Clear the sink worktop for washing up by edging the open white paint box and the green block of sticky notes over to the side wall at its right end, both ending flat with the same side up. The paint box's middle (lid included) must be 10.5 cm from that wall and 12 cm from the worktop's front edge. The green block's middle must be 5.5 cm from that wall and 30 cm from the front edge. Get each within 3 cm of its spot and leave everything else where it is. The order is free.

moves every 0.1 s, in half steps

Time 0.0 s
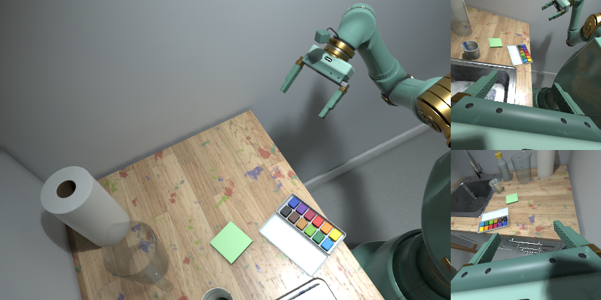C557 R529667385439557444432499573110e602695416 L551647248479559578595493531110e613664185

hold
R502494501e509490505 L502494501e505490497
R502484501e523470515 L502482501e512468493
R502468501e532448520 L504466501e519446491
R504454501499500502500e533434524 L504454501e521432493
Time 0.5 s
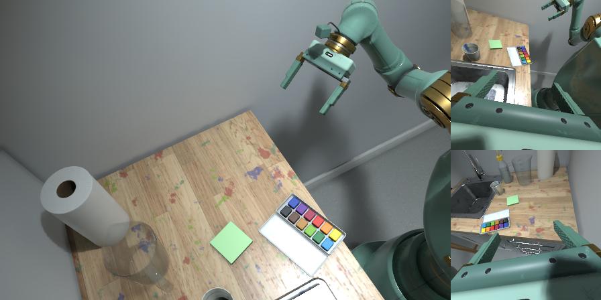C557 R529662385439557444432499573110e605689418 L551642249479559578595493531110e615658184

R504446501e524430526 L502444501499500502500e516428496
R500448500e516434523 L500448500e513434499
R498454499e512440516 L500454500e512440501
R500456500e513444514 L500456500e512444501
R502460501e511448512 L502460499e510448503
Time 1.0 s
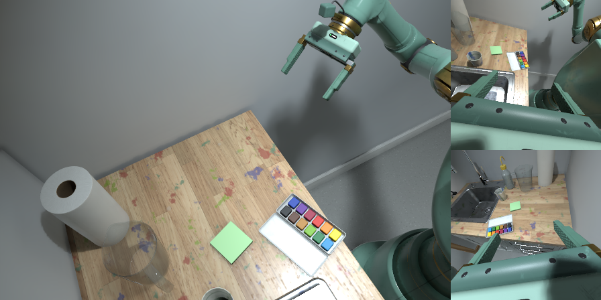C557 R529649385439556444432499573110e610672424 L552629249479559578595494531110e618641184

R502458501e509450511 L501460498e510450503
R500460500e510450509 L498462499e510450503
R500458500e509446511 L498458499e508446502
R500462500e511446512 L500460500e508450502
R500466500e512450510 L500466500e510454503
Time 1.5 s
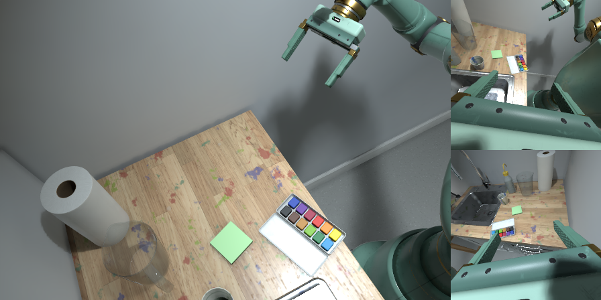C557 R529639385439556444432499573110e613658427 L551619249479559578595494530110e620627184

R498476499501500498500e515456506 L500478500501500498500e512462501
Re512472503 Le507478498
L501500498
hold
R501498498
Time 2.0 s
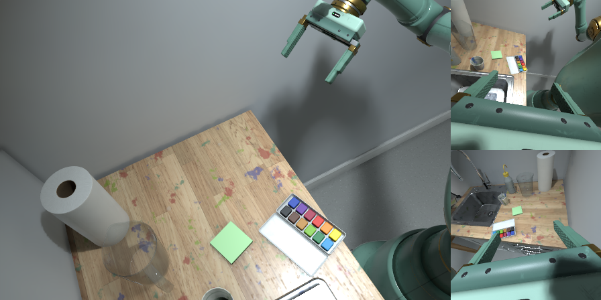C557 R529637385439557444432499573110e615652428 L551617248479559578595493530110e622622184

hold
hold
R501498498498500501500
R496496493495498503500
R494494486492496506500e501506496
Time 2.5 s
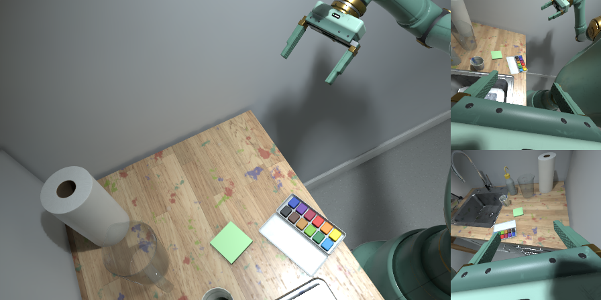C557 R528636384439555442431500573110e614653427 L551617248479559578595493530110e622622184

R491490481487494511500e502508494
R487486473481492515500e501516490
R485480466476492518500e496522484 L500498500
R482474462473492521500e495526480
R480468461466492524500e494530477
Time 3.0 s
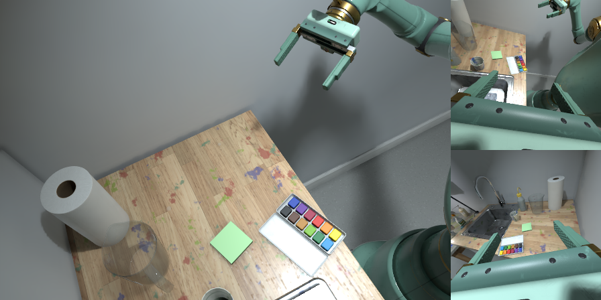C557 R524632375437532429426502567110e614657425 L551617248479559578595493530110e622622184

R478462460459492526500e493534473
R475454464453496526500e492536471
R473446469447500526500e489540466
R471442479441504525500e486542461
R465442490437508524500e485544456
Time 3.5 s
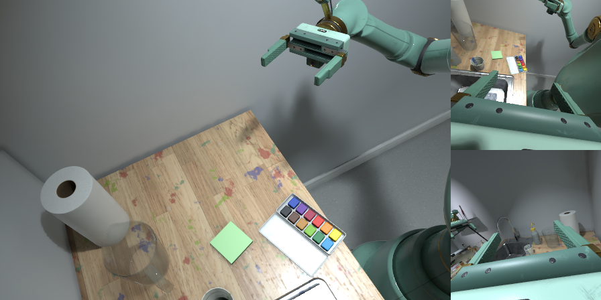C557 R517618368436483425423515562110e611667417 L551617248479559578595493530110e622622184

R460448501432514518500e483544451
R455460512428518511500e482544447
R446476520427520502500e479544444
R439498524426522491500e475542441
R432522520428524482500e472540438
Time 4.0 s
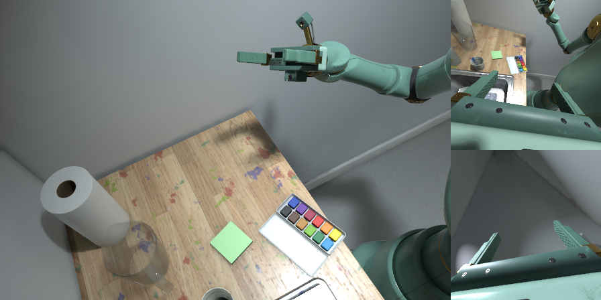C557 R503612372427443463433551554110e605678404 L551617248479559578595493530110e622622184

R429548509432522470500e471536435
R426574489437518459500e469530433
R428594463443512450500e467526432
R436608434454506443500e465522432
R445614403464498438500e461518433
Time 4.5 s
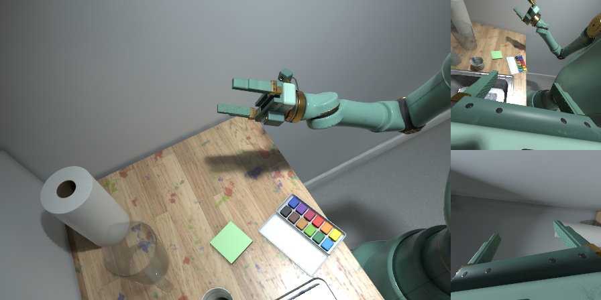C557 R484634363405468498468592522110e597686386 L551617248479559578595493530110e622622184

R454606377477490435500e450510434
R463592352491480437500e436502434
R476574337504472441500e426494437
R491556329519464449500e419486441
R506542335531460457500e421478448
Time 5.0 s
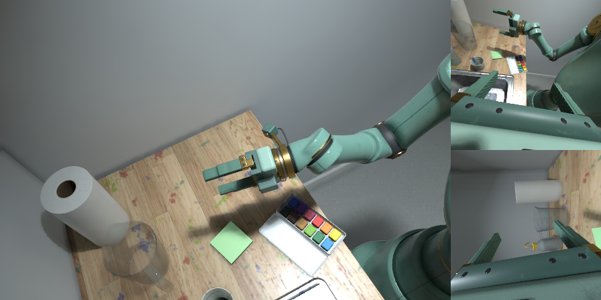C557 R477654323404518477513597522110e581686368 L551617248479559578595493530110e622622184

R520546356545458461500e427476456
R529560392556458466500e440476468
R532582432569462470500e457480483
R531598473576466474500e470484496
R529606508579470477500e482490505
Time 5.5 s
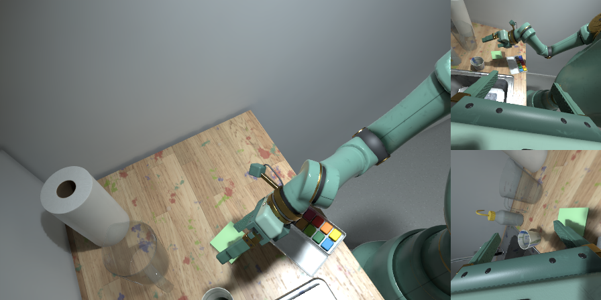C557 R484674302424559472521562576110e567681361 L551617248479559578595493530110e622622184

R527606531577472478500e489496509
R525594543570474481500e495498511
R522578546559478482500
R519560543549482483500
R515544534537486486500
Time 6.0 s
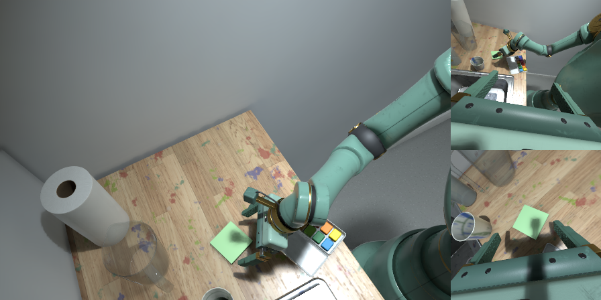C557 R489695311439579497507509599110e566680364 L551617248479559578595493530110e622622184

R512530524527490491500
R506516514514494496500
hold
hold
R500502500500502500478
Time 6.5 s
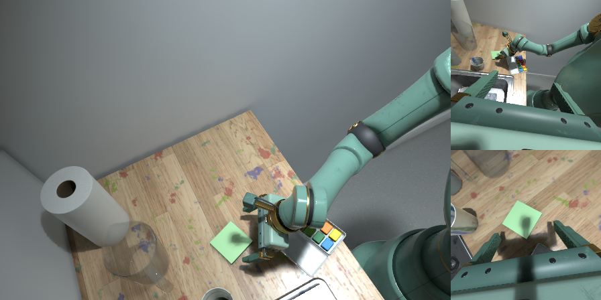C557 R490698314441581502504500600110e565680366 L551617248479559578595493530110e622622184

R496514499500500500500
R490528497500498500481
R492536500
R496536501
R499528502
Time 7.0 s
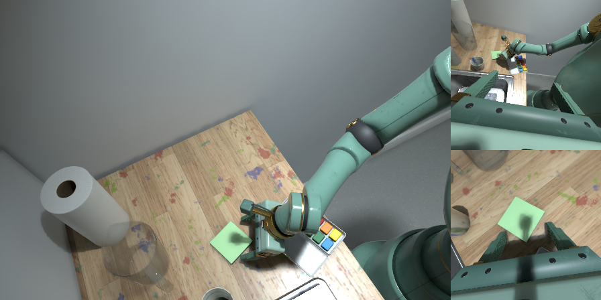C557 R489706313441581502503500600083e565679367 L551617248479559578595493530110e622622184

R502518501
R502510501
hold
hold
hold
R500498500
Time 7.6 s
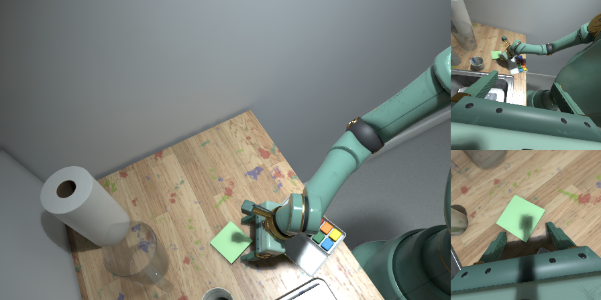C557 R489707313441581501503501600083e565679368 L551617248479559578595493530110e622622184

R496492501
R484490499
R471492500
R466496509500502500500
R469498520
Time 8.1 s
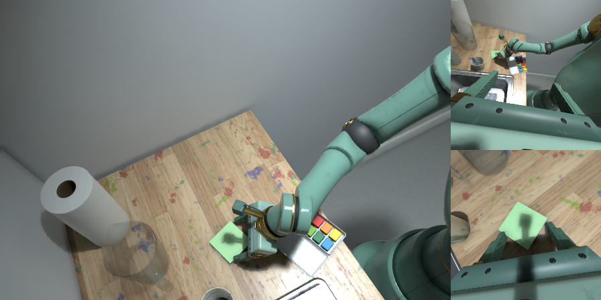C557 R484706314441581502503500600083e562677367 L551617248479559578595493530110e622622184

R469498535500504500500
R467498543
R466498546501504502500
R464498546499504502500
R463498548499504502500
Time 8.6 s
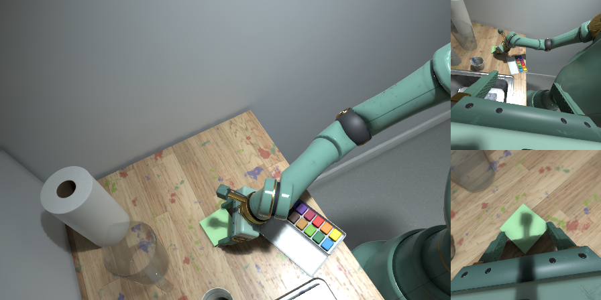C557 R475706324441581504507500600083e558674373 L551617248479559578595493530110e622622184

R463498548499504502500
R466498546500504500500
R466498546500504500500e490488512
R464498546499506502500
R463498548
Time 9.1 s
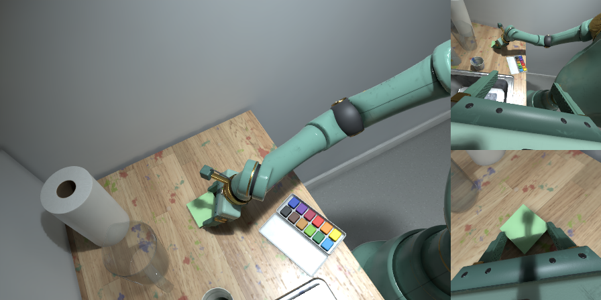C557 R465706336441580506510500599083e555671377 L551617248479559578595493530110e622622184

R465498548501504502500
R466498546501504502500
R466498546499504502500
R463498548499504502500
R463498548499504502500
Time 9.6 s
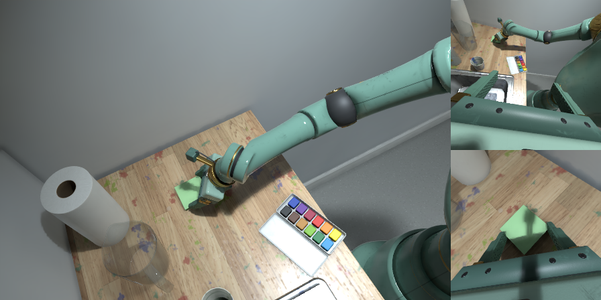C557 R455706348440579508514500599083e551666381 L551617248479559578595493530110e622622184

R466498546501504502500
R465498548501504502500
R465498548499504502500
R466498546499504502500
R466496546501506502500
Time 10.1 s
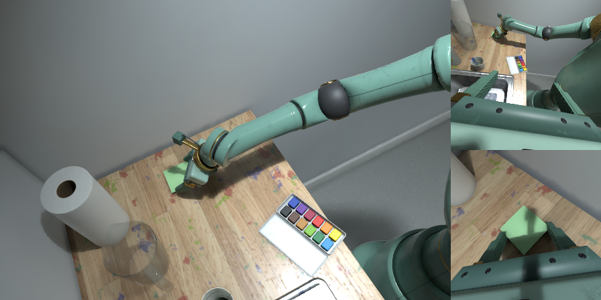C557 R446706360439579510517500598083e546661383 L551617248479559578595493530110e622622184

R468496545
R472496540499504502500
R478498533
R483498524
R490498514
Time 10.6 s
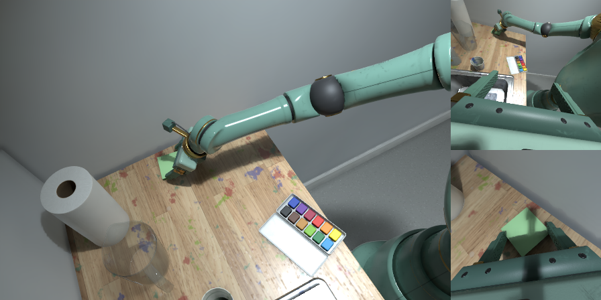C557 R438706370438578512520500598083e542656382 L551617248479559578595493530110e622622184

hold
R502498501500502500500
hold
hold
R502498499502500501514
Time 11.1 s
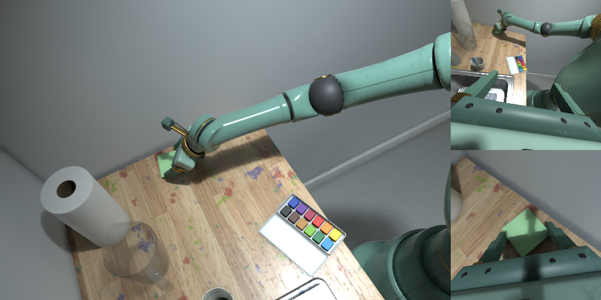C557 R438706370439578513521500598083e542655381 L551617248479559578595493530110e622622184

R507494496
R519486491
R535478485
R558474473498500499500
R578474460499500498500e545538532
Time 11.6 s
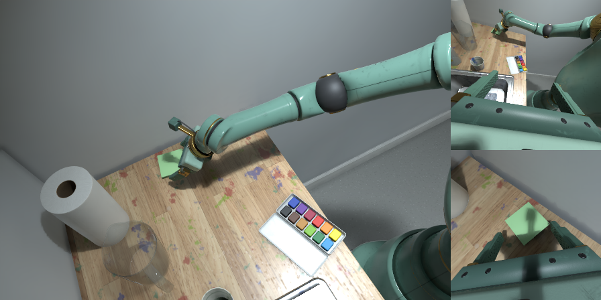C557 R446702367439578513521500598097e547659387 L551617248479559578595493530110e622622184

R590476453e548540522
R593482450499500496500e546538513
R593486450499500496500e542534506
R594490448499500496500e542536498
R595492446499500496500
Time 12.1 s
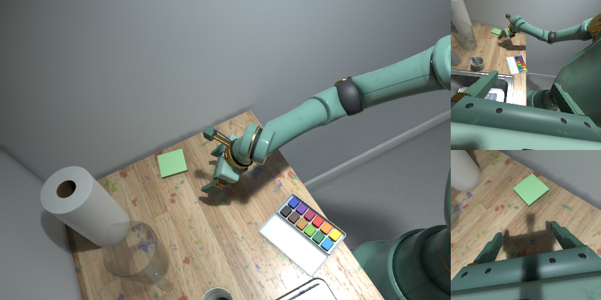C557 R470697355440579513521500598097e559669390 L551617248479559578595493530110e622622184

R596494447499500496500
R597496445500500494500
R597498445500500494505
R595498444
R595500444e554542451
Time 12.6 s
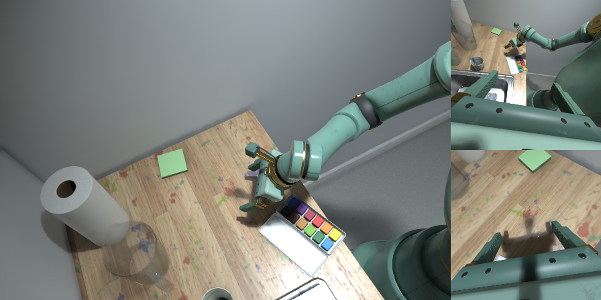C557 R495695341443581512521500598102e571679385 L551617248479559578595493530110e622622184

R596500447499500496500
R597502445500500494504
R597504445
R595506444
R597506445499500496500
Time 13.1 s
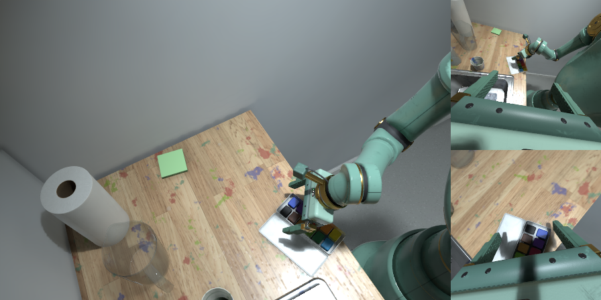C557 R519696328445583512522500598106e587687371 L551617248479559578595493530110e622622184

R597508445
R594510448499502496500
R587512452
R567516463501500496500
R545518475
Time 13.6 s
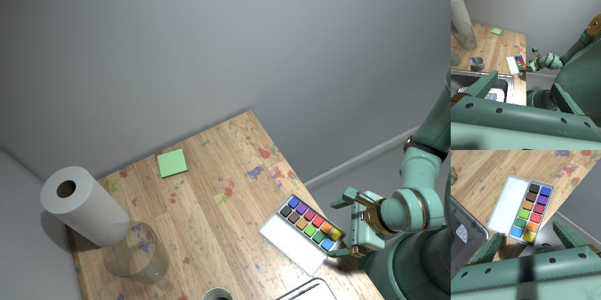C557 R542698315448585512523500597106e603690362 L551617248479559578595493530110e622622184

R522512488
R507504496
hold
hold
R497522497
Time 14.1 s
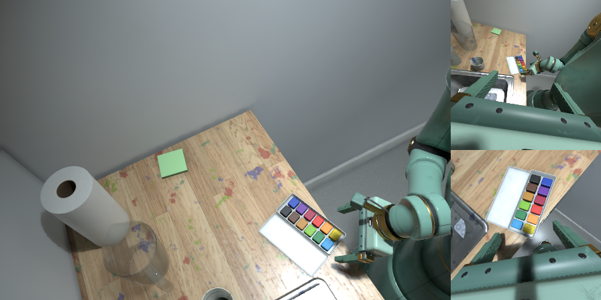C557 R544700313449585512522500597106e604690361 L551617248479559578595493530110e622622184

R491540495500502500500
R476534497
R465518500498502499500
R466506511
R471500523
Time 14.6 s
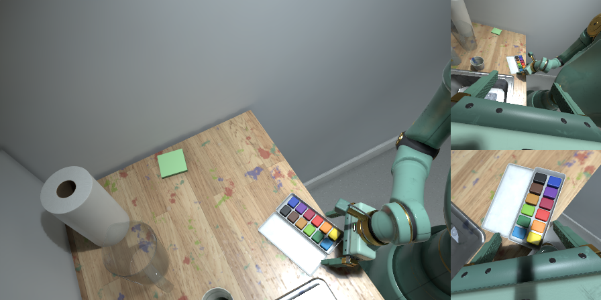C557 R537707314449585512524500597106e598689365 L551617248479559578595493530110e622622184

R471498535
R469498543e475494543
R465500548
R464500552
R466500553
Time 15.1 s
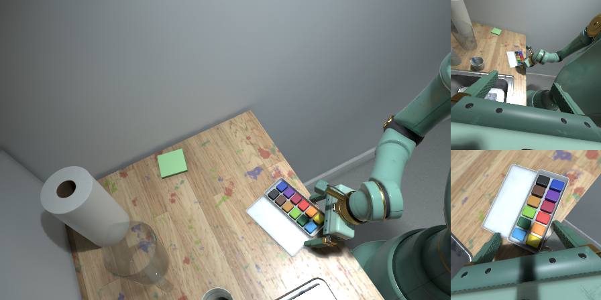C557 R529707325449585512523500597106e592688375 L551617248479559578595493530110e622622184

R467500551
R465498550
R464498552
R464500552
R467500551
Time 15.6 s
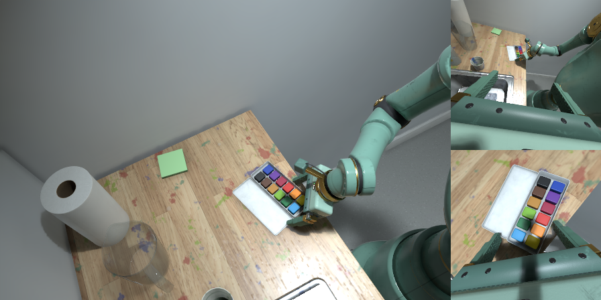C557 R520707339449585512523500597106e587683388 L551617248479559578595493530110e622622184

R467500551501502502500
R464500552
R464498552
R466498553
R467498551
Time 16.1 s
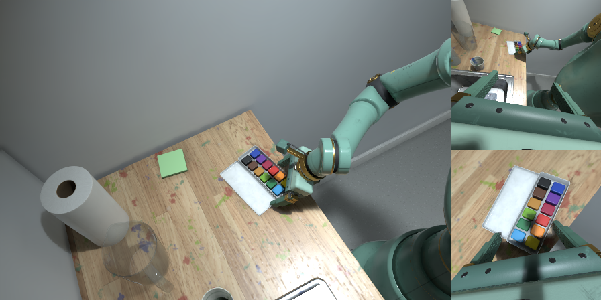C557 R511707352448584512523500597106e583677400 L551617248479559578595493530110e622622184

R467500551
R465500550499500502500
R465500550
R465498550501500502500e494476527
R467498551
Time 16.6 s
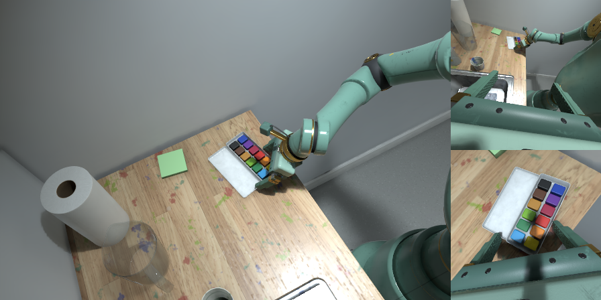C557 R501706365446583513523500597106e580669410 L551617248479559578595493530110e622622184

R469498549
R471498544
R475500537501502502500
R482500528
R492500514
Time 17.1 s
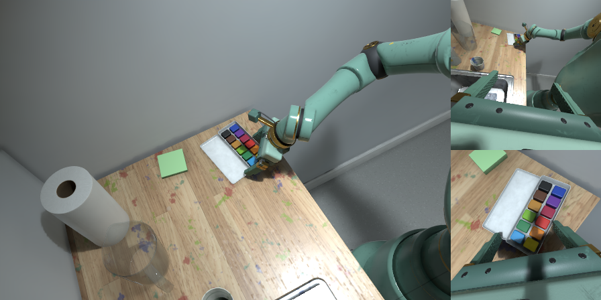C557 R495706374446583513524500597106e579664415 L551617248479559578595493530110e622622184

hold
hold
R513480498
R527458493e510494509
R538432490e509492511
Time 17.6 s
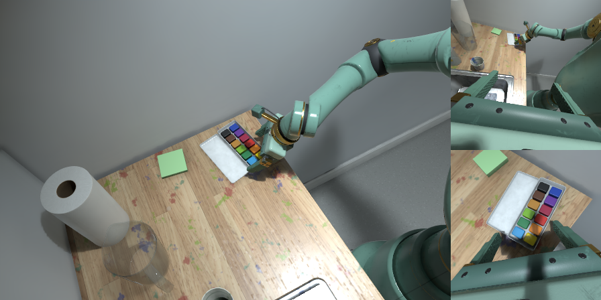C557 R499701373446583513524500597106e580663416 L551617248479559578595493530110e622622184

R543418487500500500503e502488513
R541410487e494484513
R536412490e487482511
R527430493
R520450495
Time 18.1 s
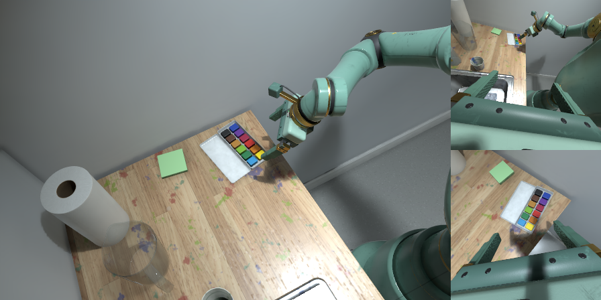C557 R508680371445583513523500597109e578659419 L551617248479559578595493530110e622622184

R509474498
R502490499
hold
hold
hold
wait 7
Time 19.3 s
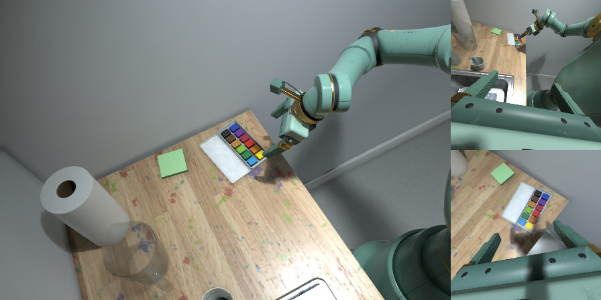C557 R509678371446583513524500597109e577657420 L551617248479559578595493530110e622622184

hold
hold
hold
hold
hold
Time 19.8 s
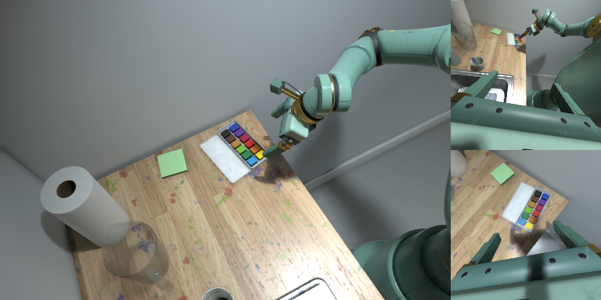C557 R509678371446583513524500597109e577657420 L551617248479559578595493530110e622622184

done
